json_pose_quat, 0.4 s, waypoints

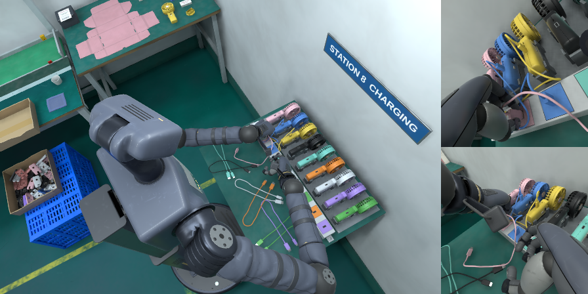R 421 -1 108, -35 63 -70, 92 38 -12, 14, tips 18 26 107, 18 68 108, 7 43 74, -10 40 66, -21 39 60. L 511 133 54, 0 20 -98, -100 -8 -2, 1, tips 8 -37 123, 16 -60 125, 7 -45 63, -10 -43 56, -22 -42 51. Base. Camera 118 -368 1224, 15 44 -88, 82 -55 -14
{"right": {"position": [0.421, -0.001, 0.108], "rotation": [0.352, -0.529, -0.754, -0.168], "gripper": 0.014, "thumb": [0.018, 0.026, 0.107], "index": [0.018, 0.068, 0.108], "middle": [0.007, 0.043, 0.074], "ring": [-0.010, 0.040, 0.066], "little": [-0.021, 0.039, 0.060]}, "left": {"position": [0.511, 0.133, 0.054], "rotation": [0.076, -0.733, 0.672, 0.069], "gripper": 0.001, "thumb": [0.008, -0.037, 0.123], "index": [0.016, -0.060, 0.125], "middle": [0.007, -0.045, 0.063], "ring": [-0.010, -0.043, 0.056], "little": [-0.022, -0.042, 0.051]}, "base": [0.000, 0.000, 0.000]}

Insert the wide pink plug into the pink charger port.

{"right": {"position": [0.421, -0.001, 0.107], "rotation": [0.353, -0.529, -0.753, -0.167], "thumb": [0.017, 0.026, 0.107]}, "left": {"position": [0.505, 0.134, 0.038], "rotation": [0.069, -0.705, 0.702, 0.075], "gripper": 0.000, "thumb": [0.019, -0.067, 0.109], "index": [0.022, -0.028, 0.110], "little": [-0.021, -0.041, 0.052]}, "base": [0.000, 0.000, 0.001]}
